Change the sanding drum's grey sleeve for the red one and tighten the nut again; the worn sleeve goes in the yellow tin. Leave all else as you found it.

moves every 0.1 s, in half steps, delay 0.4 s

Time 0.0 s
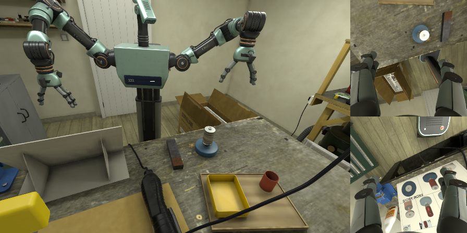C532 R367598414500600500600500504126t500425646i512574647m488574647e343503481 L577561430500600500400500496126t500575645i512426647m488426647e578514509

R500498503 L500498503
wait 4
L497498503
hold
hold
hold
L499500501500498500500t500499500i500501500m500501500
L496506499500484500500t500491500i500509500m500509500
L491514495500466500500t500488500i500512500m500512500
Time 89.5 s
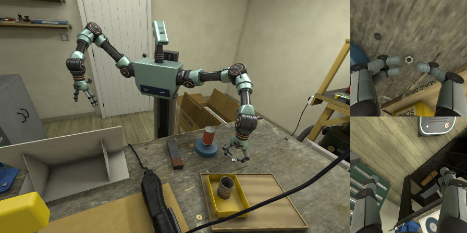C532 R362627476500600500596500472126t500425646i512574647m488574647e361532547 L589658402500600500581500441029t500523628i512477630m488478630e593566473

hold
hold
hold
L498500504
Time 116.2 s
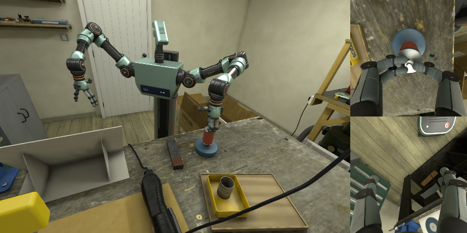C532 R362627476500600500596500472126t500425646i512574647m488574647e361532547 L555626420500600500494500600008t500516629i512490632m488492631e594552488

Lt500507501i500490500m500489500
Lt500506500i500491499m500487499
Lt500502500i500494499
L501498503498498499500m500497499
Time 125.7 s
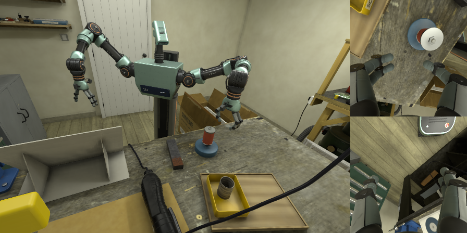C532 R362627476500600500596500472126t500425646i512574647m488574647e361532547 L574614415499600500432499573059t500538637i512462639m488462639e598558491

L527498495501472498500
L512498497498486499500
L504498502
hold
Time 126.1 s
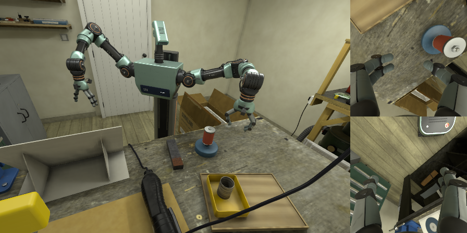C532 R362627476500600500596500472126t500425646i512574647m488574647e361532547 L585614412499600500410499543060t500539637i512462639m488462639e600562490

hold
hold
hold
hold
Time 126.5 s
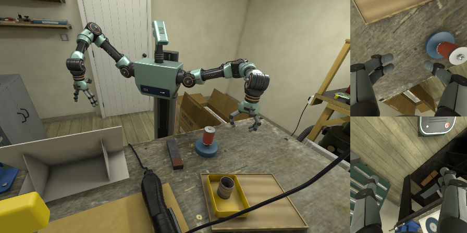C532 R362627476500600500596500472126t500425646i512574647m488574647e361532547 L590614410500600500404500527060t500539637i512462639m488462639e599562489

hold
hold
hold
hold
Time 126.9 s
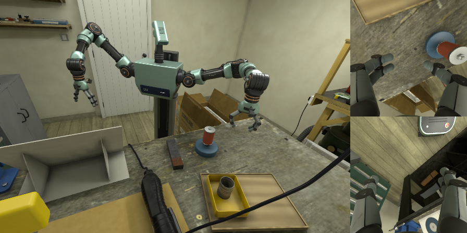C532 R362627476500600500596500472126t500425646i512574647m488574647e361532547 L590614410500600500404500527060t500539637i512462639m488462639e599562489

hold
hold
hold
hold
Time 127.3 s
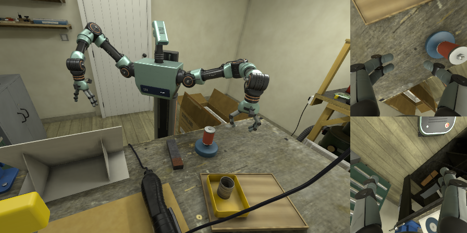C532 R362627476500600500596500472126t500425646i512574647m488574647e361532547 L590614410500600500404500527060t500539637i512462639m488462639e599562489

done
